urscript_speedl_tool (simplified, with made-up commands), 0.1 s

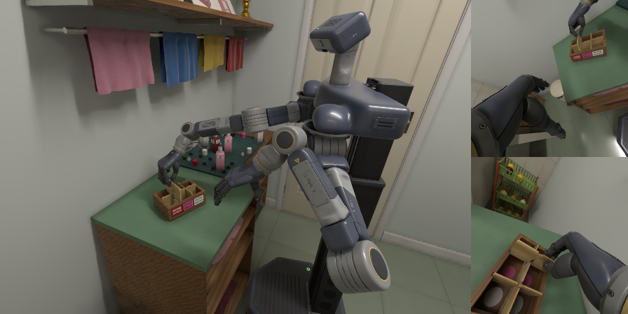R -260 558 845, -5 100 -8, -73 -9 -68, 0, tips 16 39 124, 24 53 126, 6 53 125, -10 43 56, -22 41 51. L 28 414 548, 0 100 0, 98 0 -19, 96, tips 15 12 123, 21 -106 124, 4 -106 125, -13 -107 122, -28 -104 102. Base. Camera 678, 2 45 89, 100 -4 0

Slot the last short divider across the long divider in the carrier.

right: speedl(in_tool([0.000, -0.002, 0.008, 0.00, 0.00, 0.00]), a=5)
right: rq_move(255)
right: set_thumb([0.000, 0.000, 0.000])
right: set_index([0.000, 0.000, 0.000])
right: set_middle([0.000, 0.000, 0.000])
right: set_ring([0.000, 0.000, 0.000])
right: set_little([0.000, 0.000, 0.000])
left: speedl(in_tool([0.000, 0.000, 0.000, 0.00, 0.00, 0.00]), a=5)
left: rq_move(0)
left: set_thumb([0.000, 0.000, 0.000])
left: set_index([0.000, 0.000, 0.000])
left: set_middle([0.000, 0.000, 0.000])
left: set_ring([0.000, 0.000, 0.000])
left: set_little([0.000, 0.000, 0.000])
set_base([0.000, 0.000, 0.00])
